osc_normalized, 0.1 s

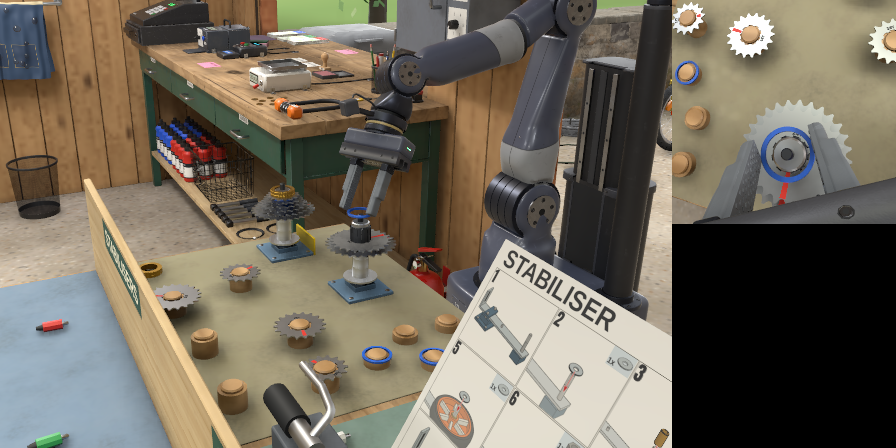R 442 46 1033, 48 25 -84, 46 -89 0, 41. Base. Camera 988 1044 1457, -42 -83 -37, -89 45 -1

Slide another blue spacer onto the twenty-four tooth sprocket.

[0.000, 0.000, 0.000, 0.000, 0.000, 0.000, 0.58, 0.000, 0.000, 0.000]
